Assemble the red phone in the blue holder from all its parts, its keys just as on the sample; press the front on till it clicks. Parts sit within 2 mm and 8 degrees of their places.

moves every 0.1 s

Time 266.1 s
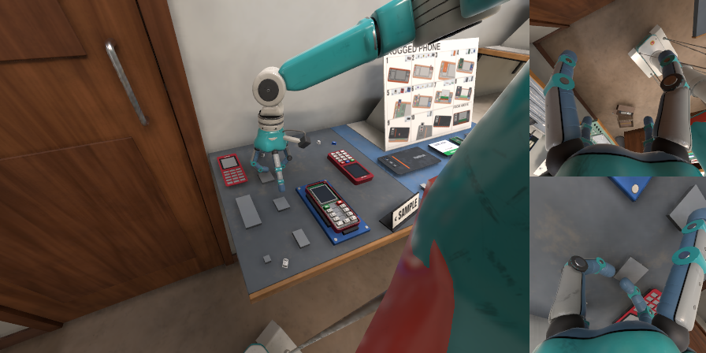C543 R503592350504599489403501477014t500486612i596500609m500513611r404500609e564505344 L396496262501600500571500571126t500573623i573500623m500427623r427500623e379460194 E455543

R496499483r499500499
R496500483r501500501
R497500487
R498499492r501500500
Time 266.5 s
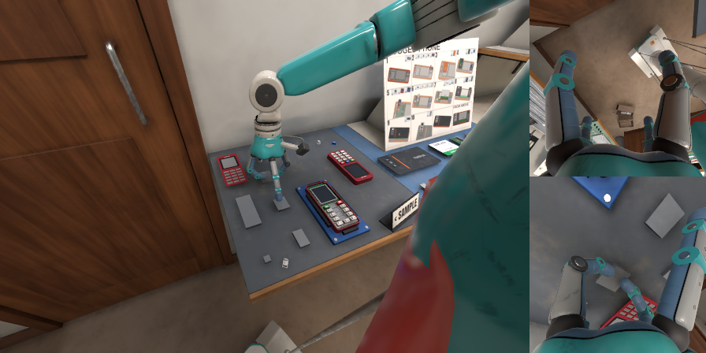C543 R501592344504599489403501477014t500486612i596500609m500513611r404500609e563506343 L396496262501600500571500571126t500573623i573500623m500427623r427500623e379460194 E455543

R500498495r499500498
R500497498r501500499
R501495500r501500500
R500492501t500497500m500503500r501500499
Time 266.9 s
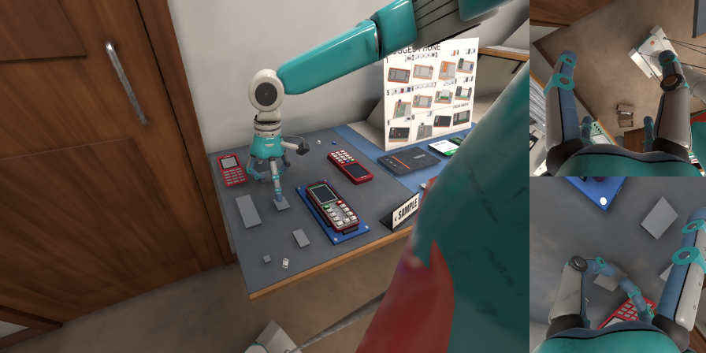C543 R501591343504599488403501477014t500486612i596500609m500514611r407500611e563505343 L396496262501600500571500571126t500573623i573500623m500427623r427500623e379460194 E455543

R499490504500502500500r497500497
R498489510501505501500
R495492523504513501500r496500496
R492495536506520501500
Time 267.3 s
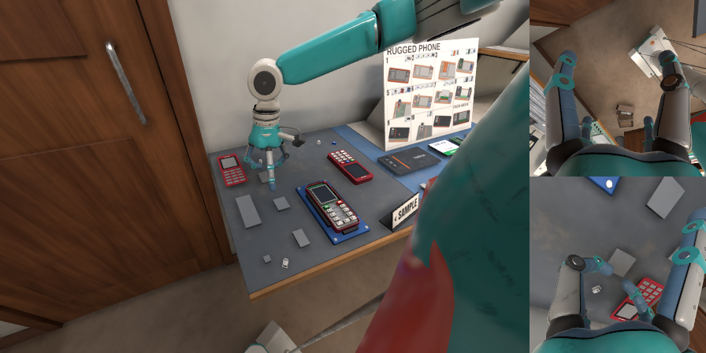C543 R499587351501600492400501491020t500483612i596500609m500516611r407500612e563504344 L396496262501600500571500571126t500573623i573500623m500427623r427500623e379460194 E455543

R490497542507523500500r498500498
R491499541507522499500
R494500528505516500500r498500498
R497502514503508500500r496500496
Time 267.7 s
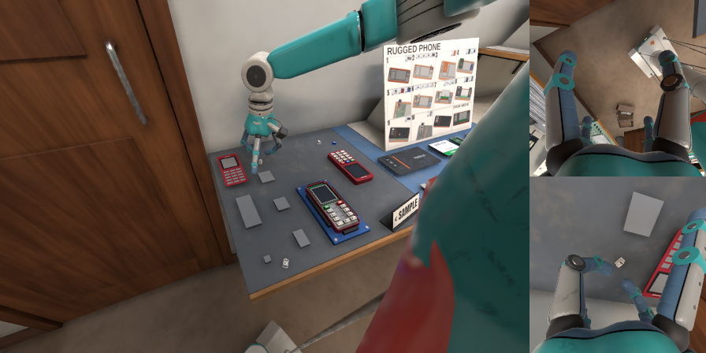C543 R496583364500600500402501518020t500483612i596500609m500516611r408500613e559500342 L397492259501600500570500571126t500573623i573500623m500427623r427500623e381456191 E455543

R499501505501503500500
hold
hold
R501504497t500504500m500496500
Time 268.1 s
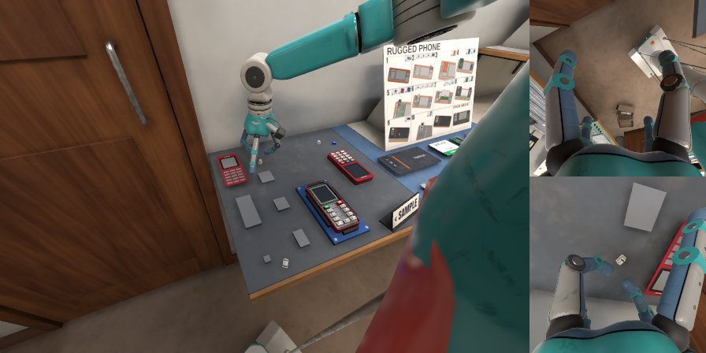C543 R496588367501600500402500520020t500483612i596500609m500516611r408500612e557505344 L396496262501600500571500571126t500573623i573500623m500427623r427500623e379460194 E455543

R500509494t500501499i499500501m500499499r496500497
R500510494t500503500i500500499m500497500
R500509496501501500500t500501499i499500500m500499499
R500507497i499500501r499500499
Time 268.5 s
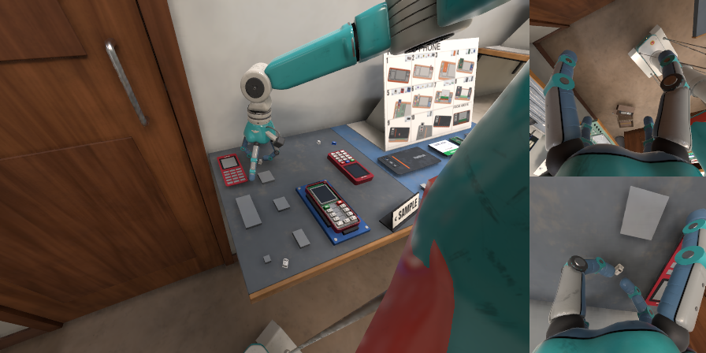C543 R495593365501600501402500521015t500486611i595500609m500514611r405500609e556507343 L396496262501600500571500571126t500573623i573500623m500427623r427500623e379460194 E455543

R500504498500500500500i501500500m500499500r499500499
R501501500i500500501m500499500r501500500
Ri498500501r501500501
Rt500501501i500500499r499500499
